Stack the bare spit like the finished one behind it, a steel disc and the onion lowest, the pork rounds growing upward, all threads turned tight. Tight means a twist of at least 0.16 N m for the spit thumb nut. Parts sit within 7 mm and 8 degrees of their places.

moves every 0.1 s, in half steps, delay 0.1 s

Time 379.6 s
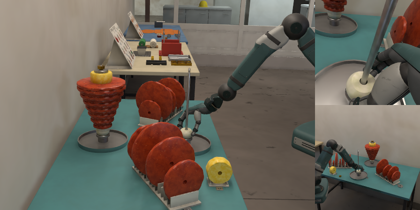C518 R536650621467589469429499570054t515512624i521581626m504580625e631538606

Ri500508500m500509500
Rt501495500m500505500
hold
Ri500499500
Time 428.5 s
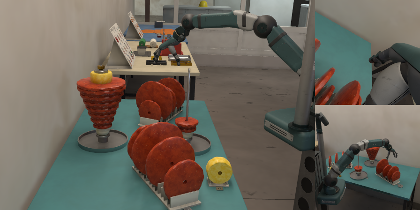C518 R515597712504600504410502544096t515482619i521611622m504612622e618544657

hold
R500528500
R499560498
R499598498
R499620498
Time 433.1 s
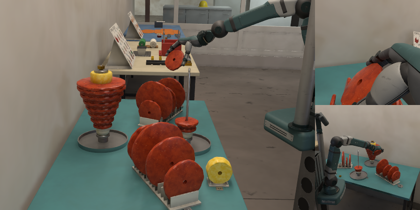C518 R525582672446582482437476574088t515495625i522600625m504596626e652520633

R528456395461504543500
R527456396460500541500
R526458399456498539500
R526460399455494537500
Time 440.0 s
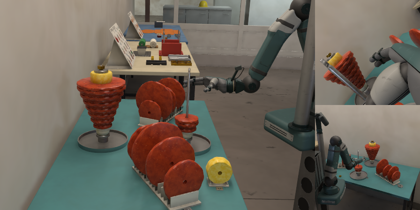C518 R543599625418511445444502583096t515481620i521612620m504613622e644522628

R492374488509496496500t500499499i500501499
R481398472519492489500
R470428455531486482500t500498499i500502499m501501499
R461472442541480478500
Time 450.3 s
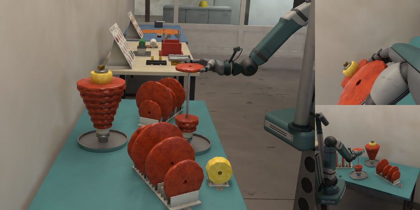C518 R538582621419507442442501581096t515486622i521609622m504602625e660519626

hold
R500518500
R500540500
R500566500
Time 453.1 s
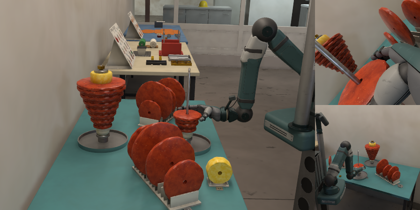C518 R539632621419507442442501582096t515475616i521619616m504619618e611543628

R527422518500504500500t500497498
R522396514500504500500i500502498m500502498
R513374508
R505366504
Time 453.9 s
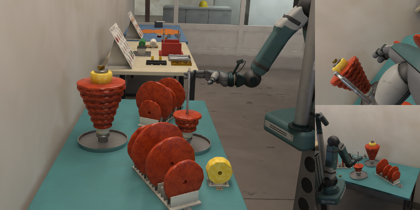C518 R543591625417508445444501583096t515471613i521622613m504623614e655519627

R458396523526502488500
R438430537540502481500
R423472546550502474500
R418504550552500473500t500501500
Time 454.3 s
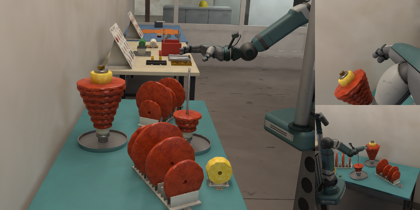C518 R536570629418523448445491583096t515471613i521622613m504623614e670518626

R415520552551496471500t500501500
R415526552551494471500t500501500
R413526550551490471500
R412528551551488471500
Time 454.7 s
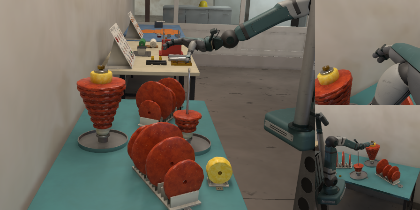C518 R519573639427555461440474575096t515472613i521622613m504623614e656519628

R412530551549484470500
R412530551547482469500i500499501m500499501
R412528551547480469500t500499500i500498501
R412530551545478470500i500499501
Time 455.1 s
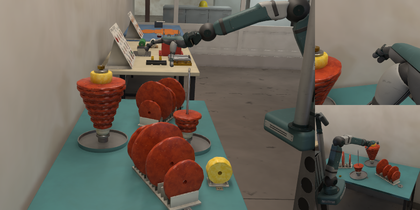C518 R502579649445580477426465557096t515472613i521622613m504623615e637525632

R415530549542476472500t500500501i500498501m500499500
R420530546537476473500t500505503i500495503m500497501
R430526539532478476500t500501500i500501500m499500500
R438524534528478481500i500502499m500501500
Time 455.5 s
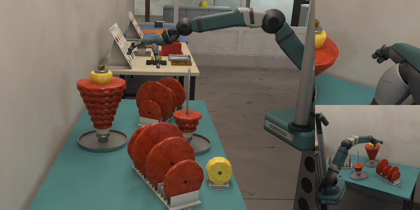C518 R484585661469595498409471531096t515473615i521618616m504621616e612543639

R448522527523482485500t500498498
R458526523518484488500
R472538516512490492500
R487546509507494496500t501498499
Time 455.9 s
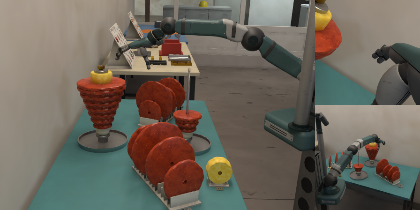C518 R474591666479597509404478515096t514473614i521622614m504622615e599560642

R495534503
R498514501
hold
hold
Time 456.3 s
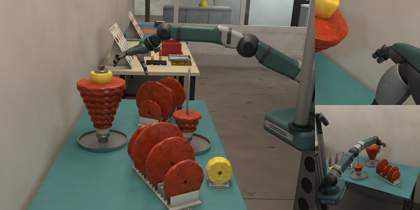C518 R473597667481597511403479513096t514472614i521622614m504622615e598562642

hold
B500500493
B500500479
R501498502 B500500462
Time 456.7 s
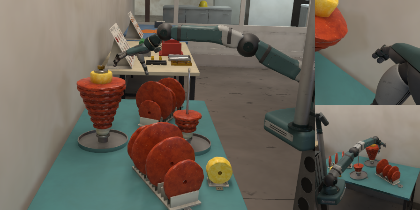C518 R474597671481597511403479515096t514472614i521622614m504622615e599562644

R501500504 B500500449
R502500503 B500500438
B500500429
R501498502 B500500424
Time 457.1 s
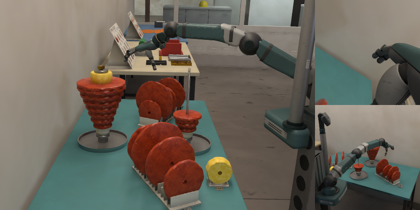C518 R485597700482597514407479529096t514472614i521622614m504622615e603562653

B500500423
B500500424
B500500429
B500500437
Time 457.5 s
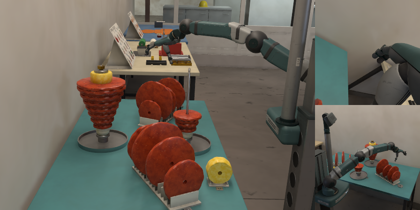C518 R508597739486597517415479548096t514472614i521622614m504622615e613562667

B501500448
B501500461
R500500500 B500500476
R499500498 B498500492
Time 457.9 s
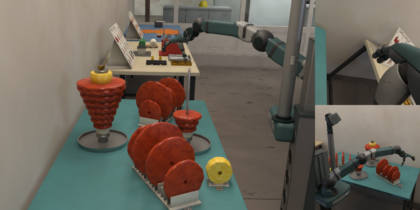C518 R528597761488597519423479560096t514472614i521622614m504622615e623562677

R497498495 B491500504
B478500513
R501498497 B463499522
R500498493 B451499530
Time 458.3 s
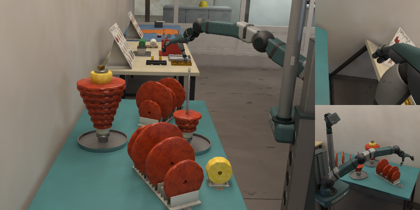C518 R525597754488598519422479559096t514472614i521622614m504622615e622562673

R499498496 B442498534
B436498534
B434498536
B437498533
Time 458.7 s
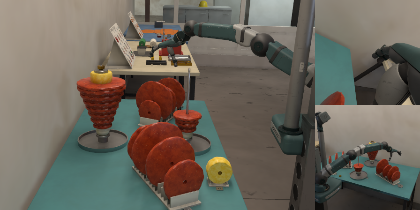C518 R509597715486597518417479551096t514472614i521622614m504622615e614562646

R501500502 B443498531
B453499525
B465499518
R503502505 B479499511
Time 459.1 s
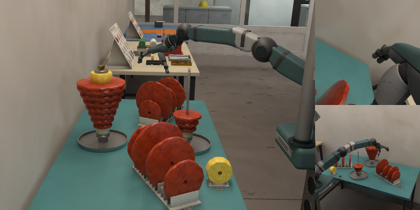C518 R498597676485597517413479544096t514472614i521622614m504622615e608562613

hold
hold
R499500503
hold
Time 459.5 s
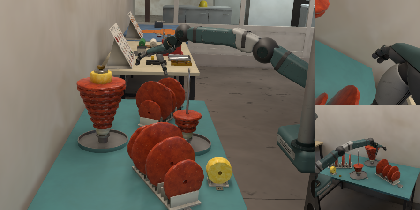C518 R497597674485597516412479543096t514472614i521622614m504622615e607561610

hold
hold
R500526500 B500500500
R501556497
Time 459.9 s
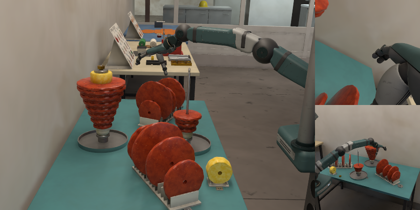C518 R497597674485597516412479543096t514472614i521622614m504622615e607562611

R499592496499500498500
R498612494
R498624494
R499620496
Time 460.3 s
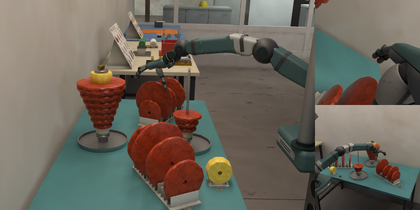C518 R496616673485598516412480543096t514472614i521622614m504622615e607562610

R501612497499500498500
R499600498t501500500i500499500m500499500
R500578500t501503502i500497502m500498501
R500556500i500496503m500496503
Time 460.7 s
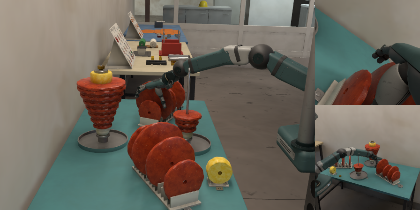C518 R496639672486598515412481543096t515472614i521621614m504622615e604568612

R502538499i500499500m500499500
R500530500t500507504i500496502m500498501
R500516500t500503502i500496503m500495503
Ri500498502m500496503
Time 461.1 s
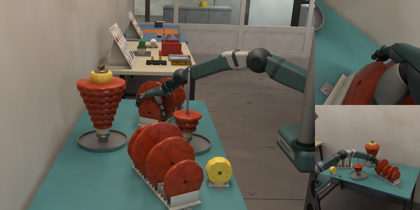C518 R496646672486598515412481543096t515477617i521617616m504619617e603572612

Rt500501500i500498502m500496503
Rt500502501i500496503m500496503
Rm500496503
Rt500502502i500495503m500496503
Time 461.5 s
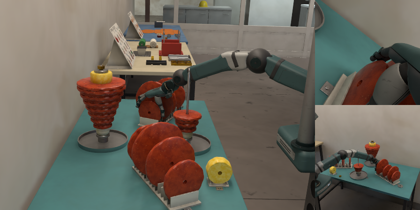C518 R496647672486598515412481543096t515480618i521614620m504614621e603572613

Rt500502502i500493504m500495503
Rt500502502i500498501m500495503
Rt500502501i500497501m500499500
Rt500510503i499491503m500498500
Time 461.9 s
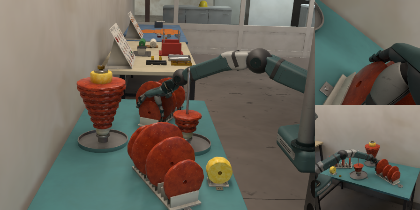C518 R496646672486598515412480543096t515480620i522612622m504610624e603572613

Rt501518505i499488504m500496500
R503502501500500500500t502522505i498490502m500492501
Ri498496500m501491501
Rt502521504i498499500m501487502
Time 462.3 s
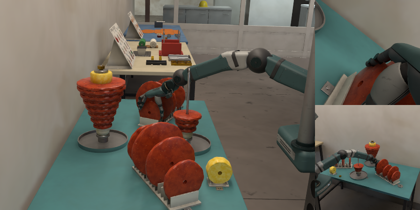C518 R496647671486598515411481542096t514486621i522598627m503611623e603572612

Rm501486502
Rt502519504
R499496506m501486503
R499474506
R502444503499502503500
R509404496497506507500
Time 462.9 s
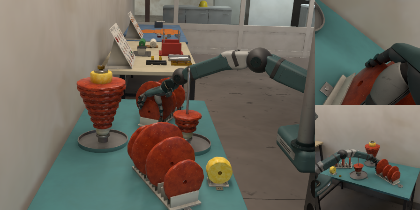C518 R496644672486598515411481542096t515487622i522597627m503610624e603571612

R519382485493510512500i498502499m502485502
R531376470487518523500
R544384454481524532500
R553390446475528538500t498517503i498503499m503484502
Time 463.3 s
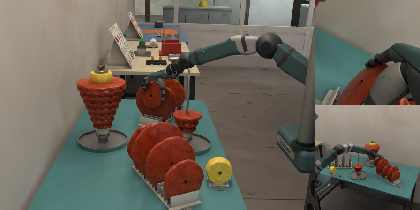C518 R501618666473596510421472554096t517488622i521597627m503610624e613550606

R555394442471528539500
R553398443469526540500
R554396440470524542500
R554398440468522543500
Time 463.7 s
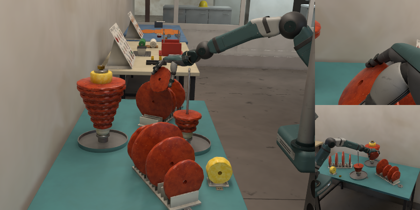C518 R510600655450587500440466572096t515488622i521597627m503611624e626536598

R552398441467520541500
R551398440466516542500
R551398440466514542500
R551400440464512540500
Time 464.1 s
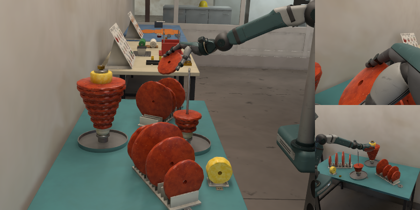C518 R521575641423563489463470588096t515489623i521597627m503611624e647522585

R549400441463510542500t498517503m504483502
R548400439461506543500
R547406437461504543500
R548428439463502542500
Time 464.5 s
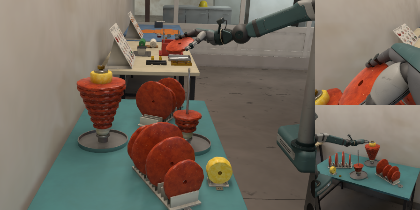C518 R530557631409538482474483595096t514489623i521597627m504611624e660519578

R544458444463500539500
R532510457473498528500
R516554473483498518500
R506578487491498508500t500515502
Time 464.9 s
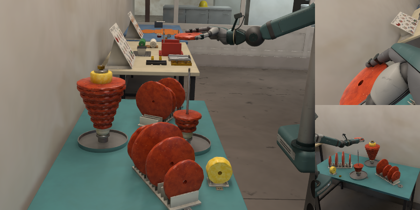C518 R538553620403510476476499597096t514490623i521598627m504611624e671518573

R501576494
R501570497
R500570500m503483503
R500564500
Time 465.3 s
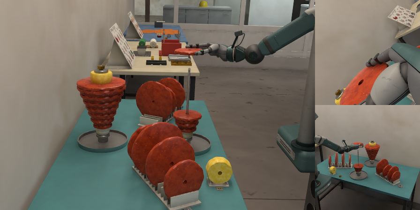C518 R538568620403508476476500597096t514491623i521599626m504613624e664518575

R500554500
R500530500t500512502i498500500m502479503
R500512500
hold
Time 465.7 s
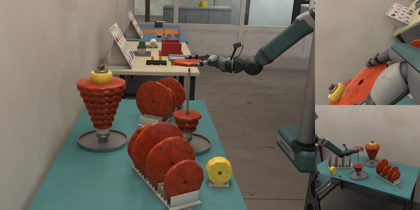C518 R538576620403508476476500597096t514491623i521599626m503613624e659519577

hold
R500500500
R502504499503500501500
R502508499504500502500
R502510499504500502500
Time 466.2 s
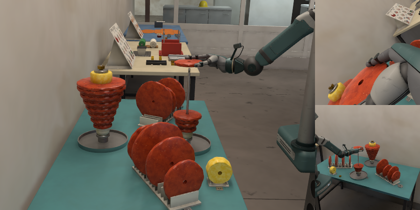C518 R538577620403508476476499597096t514491623i521599626m503612624e658519578

R502510499504500502500
R504510499
R503512501501500502500
R500512500
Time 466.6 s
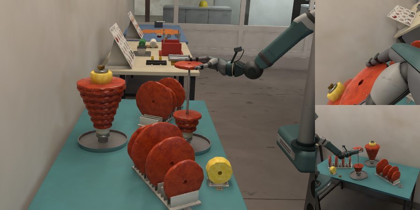C518 R539578619403507476476497597096t514491623i521599626m503612624e657519578

R500512500
R502510499
R502510499
R500506500
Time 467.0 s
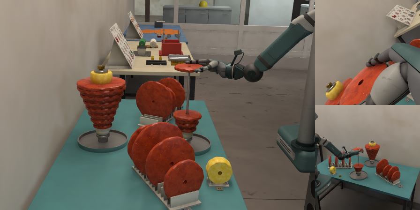C518 R539581619403507476476497597096t514491623i521599626m503612624e655520579

hold
hold
hold
R500516500
R500538500
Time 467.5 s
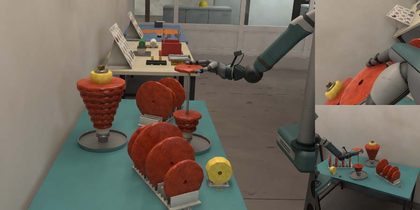C518 R539582619403507476476497597096t514491623i521599626m503612624e653520580

R500562500
R500578500
R500596500
R500610500
